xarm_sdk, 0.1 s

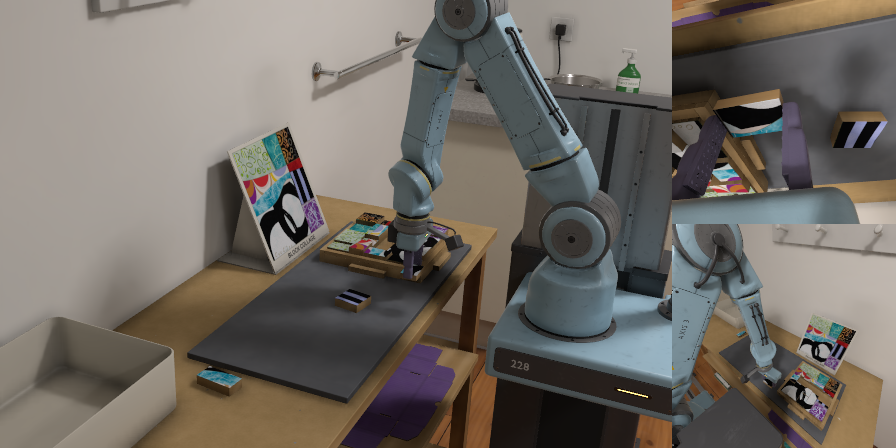R 20 -310 70, 0 -1 -100, 100 4 0, 49. Camera 1424 166 757, -85 -38 -37, -42 91 3
arm.set_servo_cartesian([20.0, -309.7, 70.3, -180.0, 0.3, 92.5])
arm.set_gripper_position(581)

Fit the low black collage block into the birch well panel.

arm.set_servo_cartesian([-17.4, -333.4, 92.3, -180.0, 0.3, 92.0])
arm.set_gripper_position(469)
